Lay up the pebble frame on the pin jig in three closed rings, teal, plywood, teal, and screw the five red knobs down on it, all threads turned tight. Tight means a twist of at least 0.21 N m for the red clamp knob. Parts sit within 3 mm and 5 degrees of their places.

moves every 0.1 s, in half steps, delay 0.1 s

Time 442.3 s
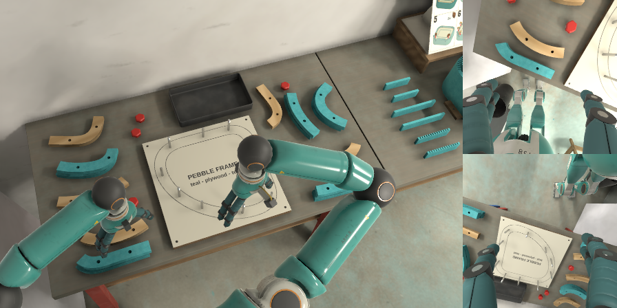C559 R521758370500600500423500436126t500425646i512574647m488574647e589727365 L443783358500600500576501565126t500575645i512426647m488426647e393736304

hold
R500492498 L500490500
R502474498502500502500e500490504 L500470500502500502500e506474494
R504456498504500502500e502474502 L500452498e512452486
R504446498e502454496 L502442498502500502500e518438482
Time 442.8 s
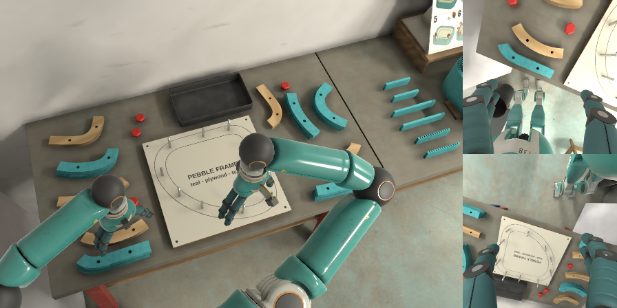C559 R521755370499600500423499436126t500425646i512574647m488574647e589727365 L443780358499600500576501565126t500575645i512426647m488426647e394734303

R502450498e502448492 L502452498e518446482
R500460500e504448486 L500464500e518456482
R498476502e506446482 L500482502e518468482
R498494506498502498500e507450480 L498500502498500498500e518482484
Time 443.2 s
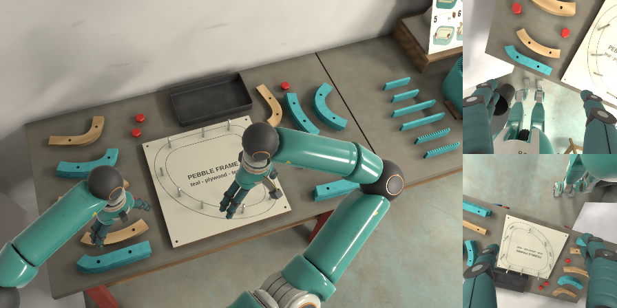C559 R521744369498600501424499435126t500425646i512574647m488574647e590716364 L443767358498600501576501565126t500575645i512426647m488426647e398721300

R498504506e502472490 L498510502498500496500e510496492
Re498496500 L498510502498500498500
hold
R500496498500500500500
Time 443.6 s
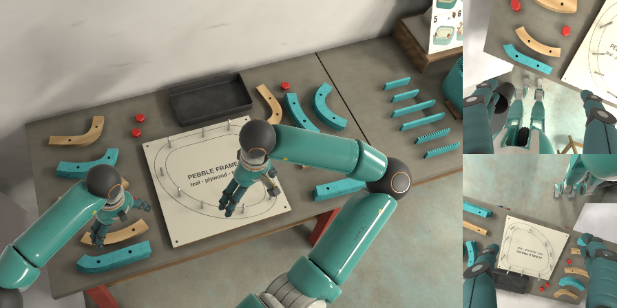C559 R521744370500600500423500436126t500425646i512574647m488574647e591709361 L443769358500600499576501565126t500575645i512426647m488426647e401720298

hold
B501498498
B502495495
B505490491
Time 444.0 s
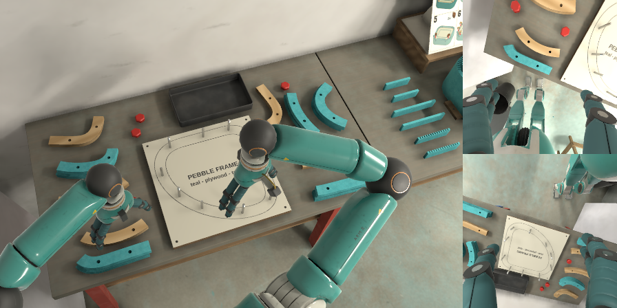C559 R521744370500600500423500436126t500425646i512574647m488574647e591709361 L443768359500600500576501565126t500575645i512426647m488426647e401719298

L502500502 B507484486
B509479481
B511475477
B513472474
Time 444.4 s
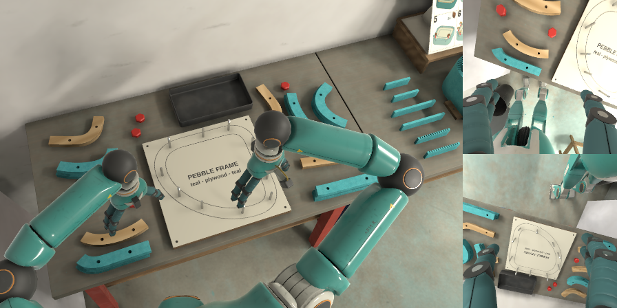C559 R528744375500600500421500439126t500425646i512574647m488574647e598709364 L450768367500600500579501562126t500575645i512426647m488426647e405719308

R502500502 B514469472
B514467470
B515465468
B516464467
